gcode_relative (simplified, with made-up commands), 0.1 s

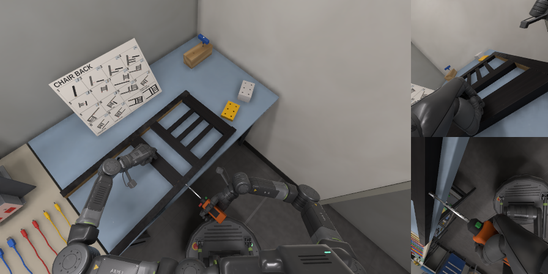R 239 170 13, -67 74 -2, 6 3 -100, 0, tips 15 40 119, 20 55 121, 3 44 122, -12 49 119, -29 62 109. L 493 396 34, 20 -31 -93, -67 65 -36, 0, tips 21 -44 80, 17 -48 124, 6 -44 75, -10 -41 66, -22 -39 60. Base. Camera 182 221 930, 42 -7 -90, -2 -100 7

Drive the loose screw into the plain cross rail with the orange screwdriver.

T1 G91 G1 X0.6 Y0.1 Z0.0
